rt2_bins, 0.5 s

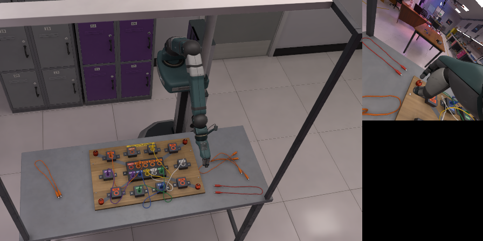R 42 669 139, -10 8 -99, 14 99 7, 16, tips 15 25 124, 15 69 125, 7 43 74. Base. Camera 619 1688 1846, -24 -59 -77, -96 25 10

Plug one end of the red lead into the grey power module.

0 83 173 76 120 159 104 212 128 128 128 128 128 128 128 128 128 128 128 128
